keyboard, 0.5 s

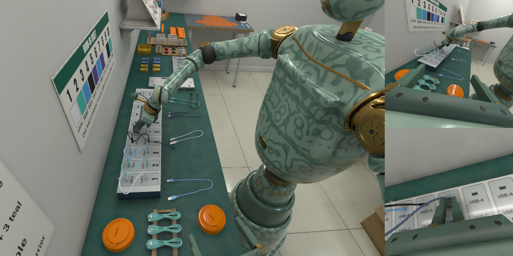R -196 647 700, -54 84 -7, -9 2 100, 14. L 97 490 199, -36 20 91, 93 1 37, 110. Base. Camera 717, 6 66 75, 100 -9 0

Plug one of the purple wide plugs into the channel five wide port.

R> f10 w1 x14
